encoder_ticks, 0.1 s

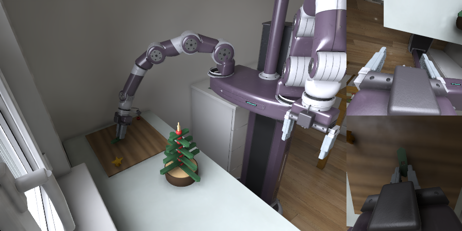R joints 33 70 21 56 44 22 -84, 554 -436 831, 38 7 -92, 21 -98 1, 21. L joints 36 -10 33 116 0 41 -35, 282 345 1117, 0 0 -100, 0 -100 0, 94. Torso joints 807. Base. Camera 842 544 1529, -47 -71 -52, -81 58 -6
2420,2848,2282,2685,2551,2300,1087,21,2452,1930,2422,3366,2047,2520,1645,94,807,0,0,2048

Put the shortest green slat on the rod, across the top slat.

2408,2717,2360,2770,2595,2298,997,12,2453,1930,2422,3366,2047,2520,1644,94,807,0,0,2048
